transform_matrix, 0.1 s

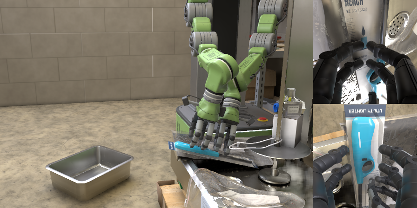R 531 -328 334, -18 -23 -95, -97 22 13, 49, tips 19 -35 146, 18 31 146, -18 33 146, -18 -33 146. L 519 -234 286, 40 -34 -85, 86 -17 48, 3, tips 18 10 147, 18 -9 146, -18 -9 146, -18 10 148. Camera 1512 -662 733, -95 19 -26, 20 98 0
right matrix: -0.183 -0.966 -0.183 0.531 -0.946 0.224 -0.234 -0.328 0.267 0.130 -0.955 0.334; gripper: 0.049; thumb: 0.019 -0.035 0.146; index: 0.018 0.031 0.146; middle: -0.018 0.033 0.146; ring: -0.018 -0.033 0.146
left matrix: 0.310 0.861 0.403 0.519 0.924 -0.172 -0.343 -0.234 -0.226 0.479 -0.849 0.286; gripper: 0.003; thumb: 0.018 0.010 0.147; index: 0.018 -0.009 0.146; middle: -0.018 -0.009 0.146; ring: -0.018 0.010 0.148

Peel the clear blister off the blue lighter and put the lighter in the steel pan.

right matrix: -0.195 -0.965 -0.175 0.531 -0.956 0.227 -0.186 -0.330 0.219 0.131 -0.967 0.336; gripper: 0.035; thumb: 0.019 -0.006 0.137; index: 0.018 -0.007 0.131; middle: -0.018 -0.006 0.131; ring: -0.018 0.006 0.131
left matrix: 0.309 0.865 0.395 0.518 0.926 -0.179 -0.331 -0.235 -0.216 0.468 -0.857 0.279; gripper: 0.008; thumb: 0.018 0.010 0.146; index: 0.018 -0.014 0.148; middle: -0.018 -0.015 0.149; ring: -0.018 0.009 0.147
